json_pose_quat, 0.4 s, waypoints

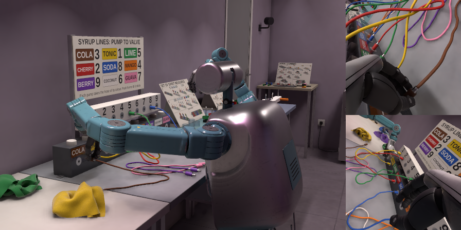R 424 -371 287, 8 17 -98, 58 79 19, 24, tips 15 27 124, 24 67 125, 7 66 125. L 617 222 76, 12 13 -98, 0 99 14, 9, tips 15 -34 124, 23 -59 125, 7 -58 125. Base. Camera -347 1424 520, 44 -88 -18, -89 -45 0
{"right": {"position": [0.424, -0.371, 0.287], "rotation": [0.013, 0.309, 0.946, 0.096], "gripper": 0.024, "thumb": [0.015, 0.027, 0.124], "index": [0.024, 0.067, 0.125], "middle": [0.007, 0.066, 0.125]}, "left": {"position": [0.617, 0.222, 0.076], "rotation": [0.059, 0.004, 0.996, 0.068], "gripper": 0.009, "thumb": [0.015, -0.034, 0.124], "index": [0.023, -0.059, 0.125], "middle": [0.007, -0.058, 0.125]}, "base": [0.000, 0.000, 0.000]}

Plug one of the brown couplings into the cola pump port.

{"right": {"gripper": 0.025, "middle": [0.007, 0.067, 0.125]}, "left": {"position": [0.633, 0.233, 0.063], "rotation": [0.063, -0.001, 0.996, 0.070], "gripper": 0.000, "thumb": [0.019, -0.062, 0.112], "index": [0.021, -0.045, 0.120], "middle": [0.005, -0.045, 0.119]}}
